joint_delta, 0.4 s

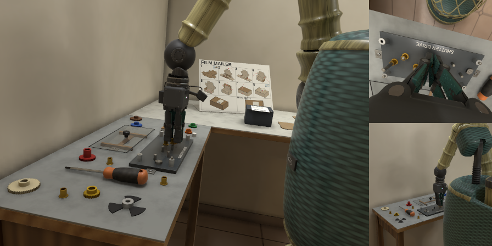R joints 166 -4 5 138 6 -28 11, 488 -173 54, 0 0 -100, 17 99 0, 5. Torso joints 449. Base. Camera 405 589 293, 7 -97 -25, -99 -9 9

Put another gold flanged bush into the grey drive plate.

R498499501498501500501495 B500500500
